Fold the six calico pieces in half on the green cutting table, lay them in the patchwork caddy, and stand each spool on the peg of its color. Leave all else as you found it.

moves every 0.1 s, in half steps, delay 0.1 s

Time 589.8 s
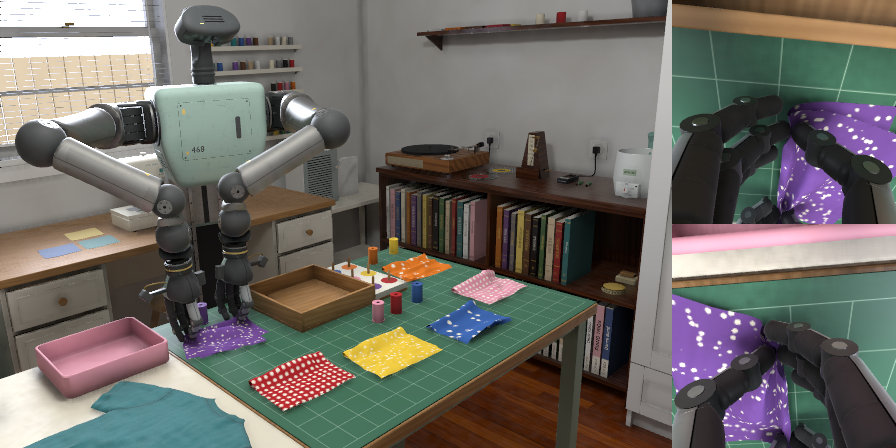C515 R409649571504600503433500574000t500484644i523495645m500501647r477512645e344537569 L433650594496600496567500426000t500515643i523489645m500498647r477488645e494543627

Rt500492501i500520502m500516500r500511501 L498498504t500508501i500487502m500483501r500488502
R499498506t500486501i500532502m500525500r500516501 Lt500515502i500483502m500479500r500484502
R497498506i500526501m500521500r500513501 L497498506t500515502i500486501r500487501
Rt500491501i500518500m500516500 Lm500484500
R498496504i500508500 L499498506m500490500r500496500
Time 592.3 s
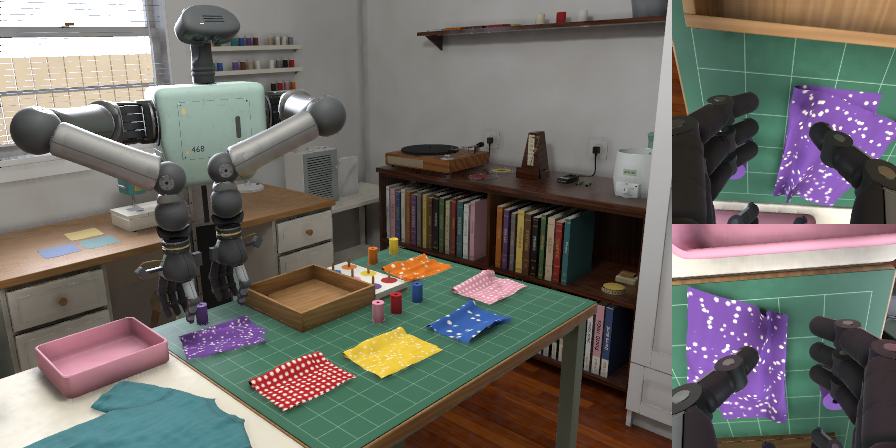C515 R407637572500600500433500574041t500470645i523529647m500529647r477528647e342531569 L432638597500600500567500426041t500530645i523472647m500471647r477471646e491535626

R507502489500510500500t500505499i500497499m500497499r500497499 L512500482500508500500t500494499i500503500m500503500r500502500
R514504478502518500500t500501500i500499500m500499500r500499500 L520500467500514502500t500498500i500502500m500502500r500502500
R519506472502522500500t500503500i500498500m500498500r500498500 L525502459500518502500t500496499m500502500
R520508467502526502500t500500501i500500501m500499500r500500501 L530504450500522502500t500501500
R520510467502528502500i500499500 L530506448500524502500t500501500r500501500
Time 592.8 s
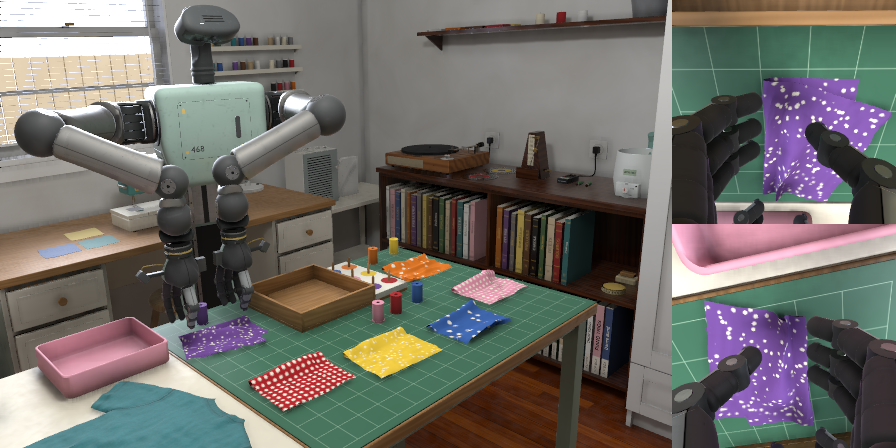C515 R411640565500600502449498586035t500473645i523527647m500526647r477526647e346533568 L438639585499600501554502416035t500527645i523474647m500474647r477473646e491534626

R518510468500526500500t500499500 L530506448500522500500
R515510474500520500500 L527506457500520500500
R510510485500514500500e518504498 L522506463500518500500
R507510493500508500500 L519508470500514500500
R504510498500504500500 L514508478498510500500
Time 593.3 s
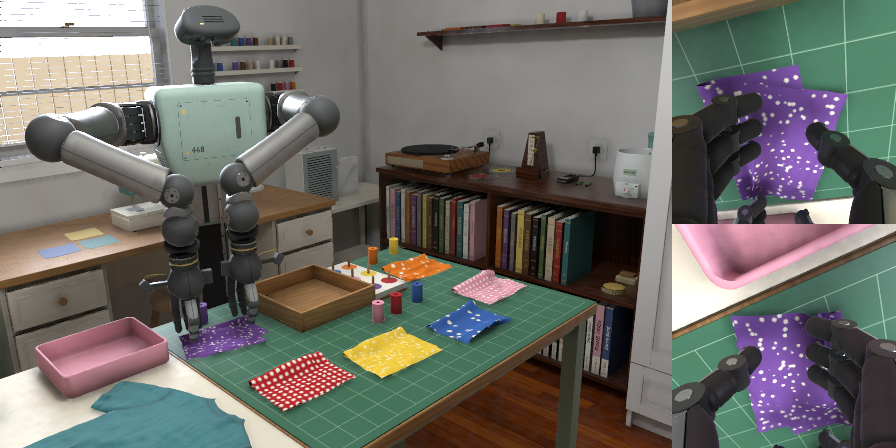C515 R414643559500600503462498592036t500472645i523526646m500526646r477527647e350535568 L443642575499600502541503409035t500527645i523474647m500474647r477474646e486535625

R500512502 L509510489498506500500
R500512502 L505512495
R500510502 L502512500
R500510502 L500514504500500500500
R500512504 L500514504
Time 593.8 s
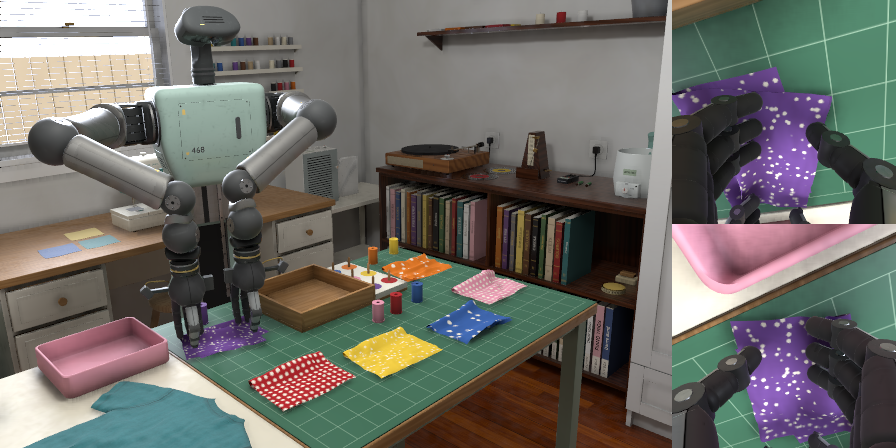C515 R414646559500600503462497592036t500472645i523526646m500526646r477527647e351537568 L445645573498600502538502407035t500527645i523474647m500474647r477474646e485537624

R500512504 L502516504
R500512502 L502516502
R500510502 L500516502
R500510502 L500514504
R500506502 L500510504
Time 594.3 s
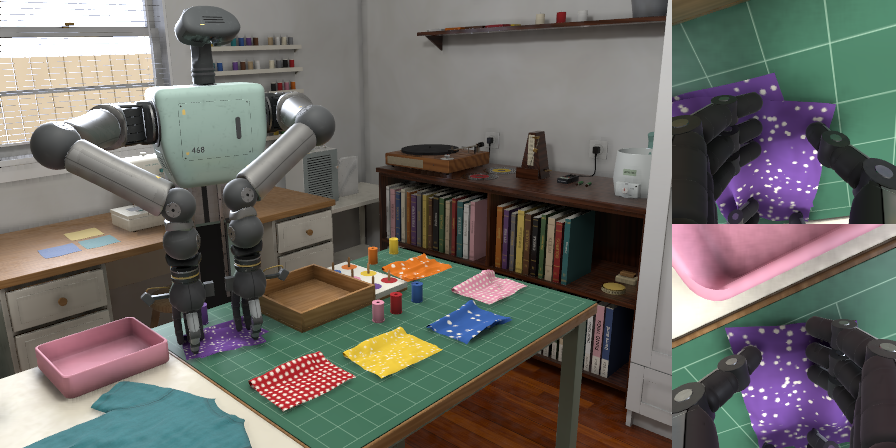C515 R414650559500600503462497592036t500472645i523526646m500526646r477527647e352539568 L445650573499600502538502407035t500527645i523474647m500474647r477474646e484540624

R500504504 L500506502
R500502504
L500500502
R500502504500500500500
hold
Rr500499499
R502500504 L502500504
